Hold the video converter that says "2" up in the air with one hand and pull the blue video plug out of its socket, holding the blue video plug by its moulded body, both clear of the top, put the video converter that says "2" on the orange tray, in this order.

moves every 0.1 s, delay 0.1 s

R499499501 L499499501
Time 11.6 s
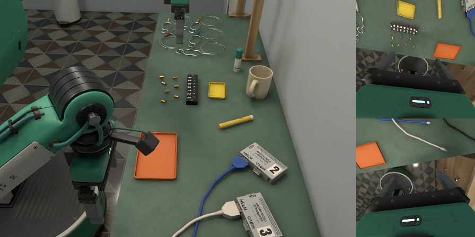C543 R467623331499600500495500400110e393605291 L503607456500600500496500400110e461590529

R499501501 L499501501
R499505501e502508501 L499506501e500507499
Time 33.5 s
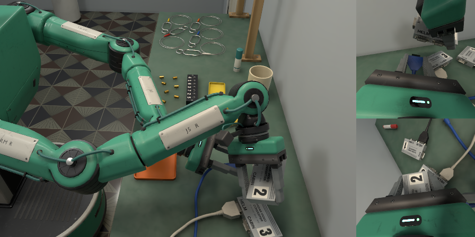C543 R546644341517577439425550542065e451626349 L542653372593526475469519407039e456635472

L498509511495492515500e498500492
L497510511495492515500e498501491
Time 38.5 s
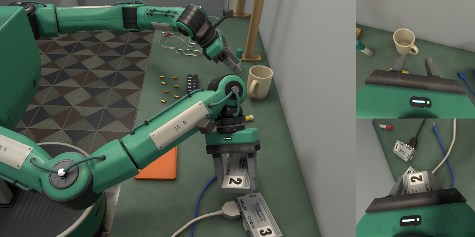C543 R533648351513576436415541532065e447626340 L551640461573568492495492400054e458632537

R460510528498493512500e494464493
R457511531498492513500e495465498
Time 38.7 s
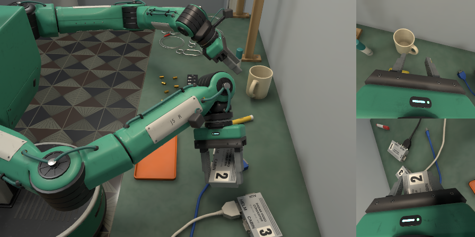C543 R526650356509575435410535528065e445619337 L551640461573568492495492400054e458632537

R455511531498493513500e497468504
R455511531498493513500e499470509
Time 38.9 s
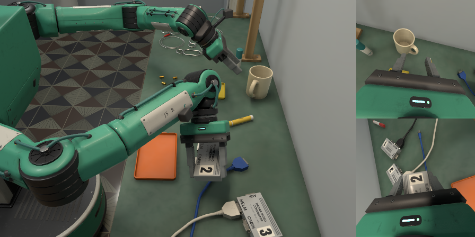C543 R517652362507575434406527521065e444611336 L551640461573568492495492400054e458632537

R457511530498493512500e500471513
R461509528498494511500e501472517
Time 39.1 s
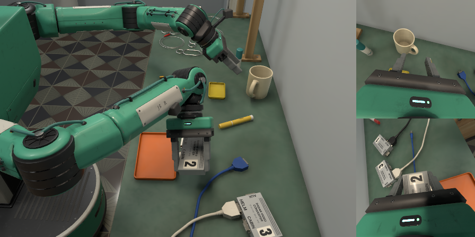C543 R507655369504574432403518515065e443604337 L551640461573568492495492400054e458632537

R465508525498495509500e502475519
R470507522499496508500e502478519
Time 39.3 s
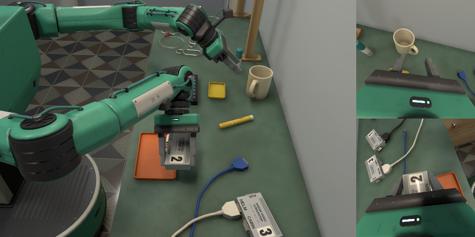C543 R499657375501572431401511510065e443598340 L551640461573568492495492400054e458632537

R475505518499497506500e501481518
R480504515499498505500e501485517 L499499500
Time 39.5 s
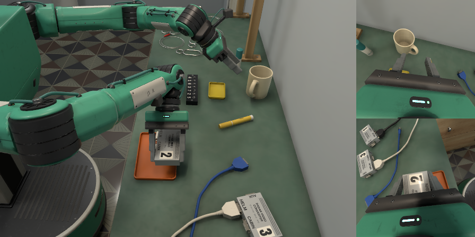C543 R491660380499571430400504506065e443591345 L551640461573568492495492400054e458632537

R484503511500499503500e501489513
R489501508500499502500e501493509
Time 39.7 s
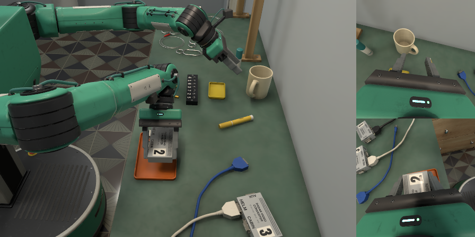C543 R488661382498570429400502504065e443589347 L551640462573568492495492400054e458632537

hold
R498499501
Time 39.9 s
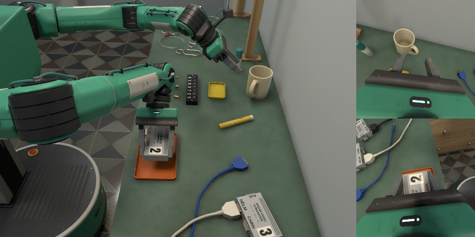C543 R486661384497570429400500504065e443587349 L551640462573568492495492400054e458632537

hold
hold
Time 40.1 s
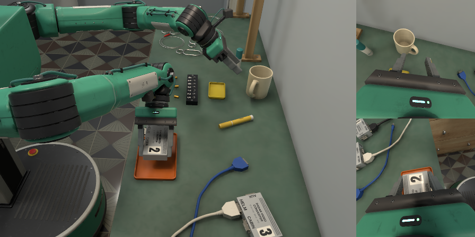C543 R486661384497570429400500504065e443587349 L551640461573568492495492400054e458632537

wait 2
R499499500 L499499499
hold
R500499500
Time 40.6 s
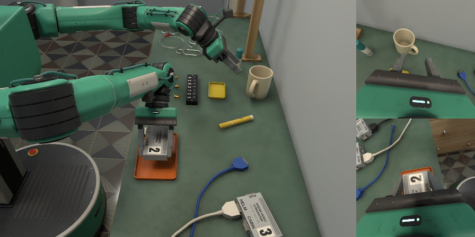C543 R485661384497570429400500504065e443587349 L551640461573568492495492400054e458632537

R500499500
R499499500
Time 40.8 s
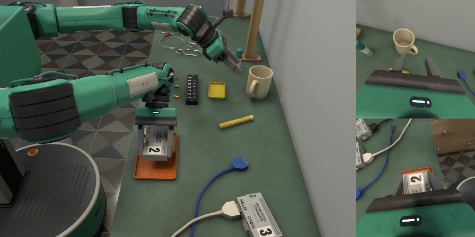C543 R486661384497570429400500504065e443587349 L551640461573568492495492400054e458632537

hold
R499504499e501498504
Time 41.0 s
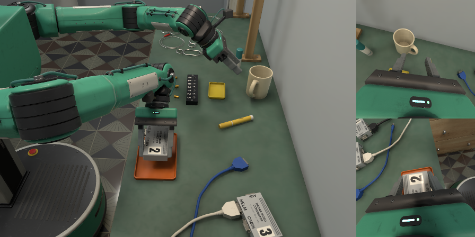C543 R486662384497570429400500504065e443587349 L551640461573568492495492400054e458632537

R499511498e501495508
R499514498501499500500e502499507
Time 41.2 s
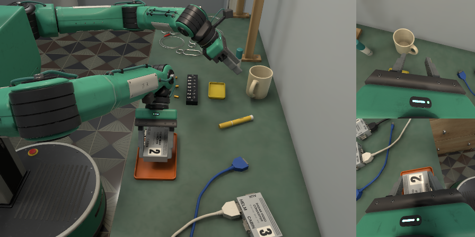C543 R486663384497570429400500504065e443587349 L551640461573568492495492400054e458632537

R499514497e503505502
R499513497
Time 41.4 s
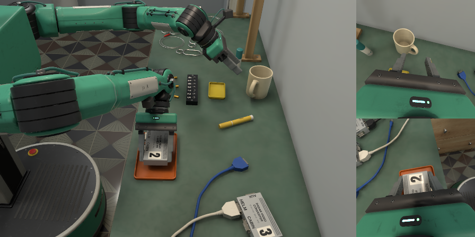C543 R486666383498570429400500503065e443586351 L551640461573568492495492400054e458632537

R499510498
R499507499
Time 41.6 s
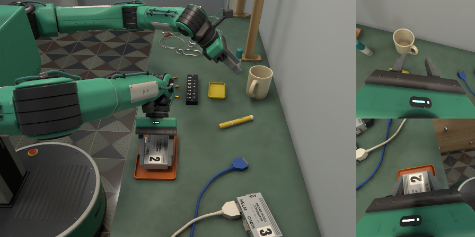C543 R486669383498570429400500503065e444587350 L551640461573568492495492400054e458632537

R499505499500499500510
R499503499
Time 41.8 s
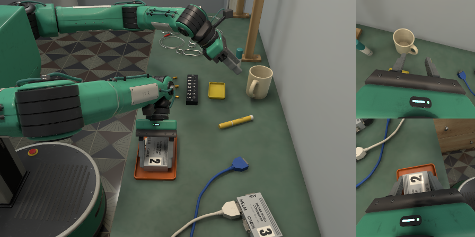C543 R486671382498570429400500503065e444588350 L551640461573568492495492400054e458632537

R498501500500500500500
R499500500
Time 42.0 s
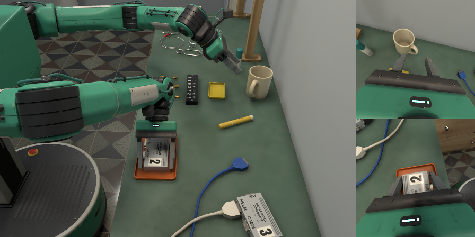C543 R486672382498570429400500502075e444589350 L551640461573568491495492400054e458632537

hold
hold
R499489504
